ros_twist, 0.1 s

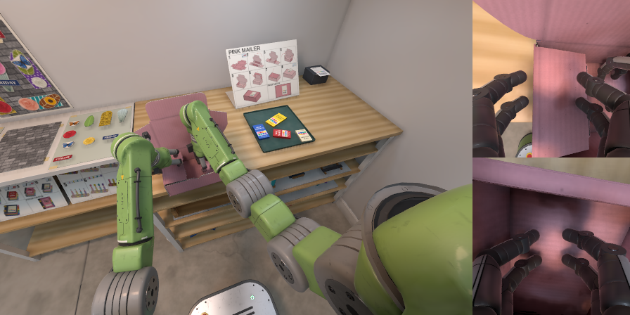R 612 -59 838, 0 0 -100, -98 -20 0, 27, tips 18 -21 147, 18 21 147, -18 21 147, -18 -21 146. L 601 82 908, 51 -12 -85, -1 -99 14, 60, tips 19 38 147, 18 -38 147, -18 -38 147, -18 41 147. Base. Head -19 50. Camera 104 -24 1461, 61 -21 -76, -32 -95 0

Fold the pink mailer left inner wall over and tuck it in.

right_twist: {linear: {x: 0.000, y: 0.000, z: 0.000}, angular: {x: 0.00, y: 0.00, z: 0.00}}
right_gripper: {position: 0.034}
right_thumb: {thumb_x: 0.000, thumb_y: 0.000, thumb_z: 0.000}
right_index: {index_x: 0.000, index_y: 0.000, index_z: 0.000}
right_middle: {middle_x: 0.000, middle_y: 0.000, middle_z: 0.000}
right_ring: {ring_x: 0.000, ring_y: 0.000, ring_z: 0.000}
left_twist: {linear: {x: 0.014, y: -0.017, z: -0.043}, angular: {x: 0.37, y: -0.40, z: 0.26}}
left_gripper: {position: 0.060}
left_thumb: {thumb_x: 0.000, thumb_y: 0.000, thumb_z: 0.000}
left_index: {index_x: 0.000, index_y: 0.000, index_z: 0.000}
left_middle: {middle_x: 0.000, middle_y: 0.000, middle_z: 0.000}
left_ring: {ring_x: 0.000, ring_y: 0.000, ring_z: 0.000}
cmd_vel: {linear: {x: 0.000, y: 0.000}, angular: {z: 0.00}}
head: {pan: 0.00, tilt: 0.00}
